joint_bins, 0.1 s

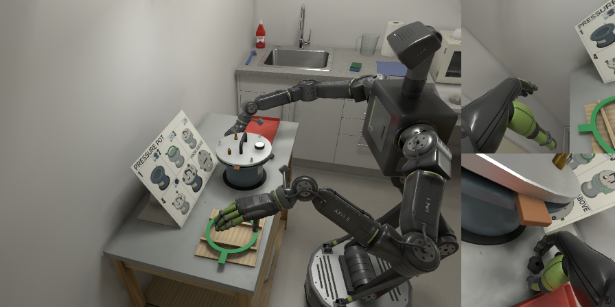R joints 67 41 -73 61 90 -49 -27, 627 -260 19, -1 0 -100, 78 63 -1, 51, tips 14 14 125, 24 80 126, 7 80 125, -10 40 65, -21 39 59. L joints 44 62 -31 107 34 -62 43, 590 384 222, 44 7 -90, -89 -14 -44, 96, tips 15 12 123, 21 -106 124, 4 -106 125, -13 -107 122, -28 -104 102. Torso joints 454. Base. Camera 542 983 910, 7 -81 -59, -100 -5 -5

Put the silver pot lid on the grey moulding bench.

129 129 128 129 128 127 129 135 128 130 128 128 127 128 128 128 128 128 128 128 128 128 128 128 128 128 128 128 128 128 255 128 128 128 128 128 128 128 128 128 128 128 128 128 128 128 128 128 128 128
